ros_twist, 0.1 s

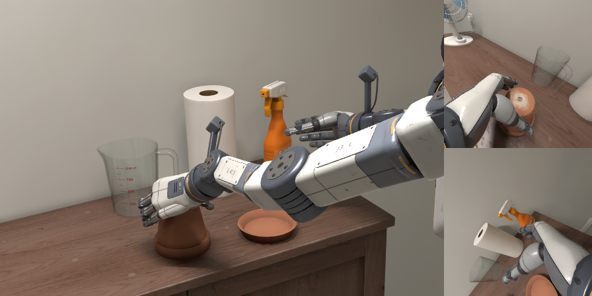R 401 -389 988, 97 10 -20, 5 -97 -25, 96, tips 15 -12 123, 21 106 124, 4 106 125, -13 107 122, -28 104 102. L 587 -189 890, 17 -64 -75, -97 -25 0, 96, tips 15 12 123, 21 -106 124, 4 -106 125, -13 -107 122, -28 -104 102. Camera 58 988 1534, 32 -87 -38, -94 -32 -5

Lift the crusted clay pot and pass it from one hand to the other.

right_twist: {linear: {x: 0.000, y: 0.000, z: 0.000}, angular: {x: 0.00, y: 0.00, z: 0.00}}
right_gripper: {position: 0.096}
right_thumb: {thumb_x: 0.000, thumb_y: 0.000, thumb_z: 0.000}
right_index: {index_x: 0.000, index_y: 0.000, index_z: 0.000}
right_middle: {middle_x: 0.000, middle_y: 0.000, middle_z: 0.000}
right_ring: {ring_x: 0.000, ring_y: 0.000, ring_z: 0.000}
right_little: {little_x: 0.000, little_y: 0.000, little_z: 0.000}
left_twist: {linear: {x: 0.011, y: -0.007, z: -0.009}, angular: {x: -0.03, y: -0.02, z: -0.02}}
left_gripper: {position: 0.096}
left_thumb: {thumb_x: 0.000, thumb_y: 0.000, thumb_z: 0.000}
left_index: {index_x: 0.000, index_y: 0.000, index_z: 0.000}
left_middle: {middle_x: 0.000, middle_y: 0.000, middle_z: 0.000}
left_ring: {ring_x: 0.000, ring_y: 0.000, ring_z: 0.000}
left_little: {little_x: 0.000, little_y: 0.000, little_z: 0.000}
